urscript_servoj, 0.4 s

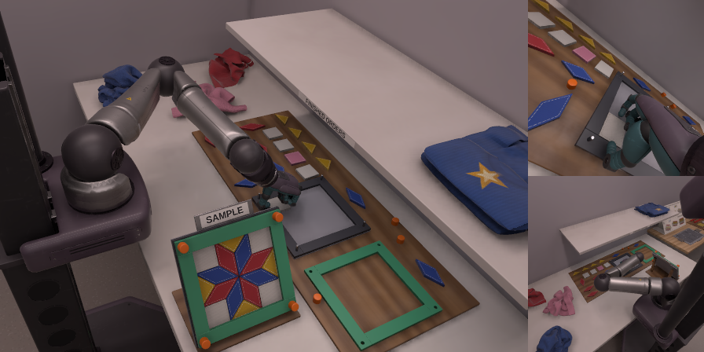R joints -48 90 -82 126 131 80 -83, 479 -57 18, -1 4 -100, 100 0 -1, 32, tips 16 14 108, 16 78 108, 6 44 67, -10 42 59, -22 41 54. Torso joints 648. Base. Camera -6 -810 851, 38 67 -64, 89 -45 7
servoj([-0.8356, 1.5731, -1.4389, 2.1952, 2.2930, 1.3956, -1.4494])
rq_move(171)
set_thumb([0.016, 0.014, 0.108])
set_index([0.016, 0.078, 0.108])
set_middle([0.006, 0.044, 0.067])
set_ring([-0.010, 0.042, 0.059])
set_little([-0.022, 0.041, 0.054])
set_torso([0.648])
set_base([0.000, 0.000, 0.0000])

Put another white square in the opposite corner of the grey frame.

servoj([-0.8889, 1.5451, -1.5052, 2.1844, 2.2260, 1.3815, -1.3731])
rq_move(169)
set_index([0.016, 0.079, 0.109])
set_middle([0.006, 0.044, 0.072])
set_ring([-0.010, 0.040, 0.063])
set_little([-0.021, 0.040, 0.057])
set_torso([0.652])
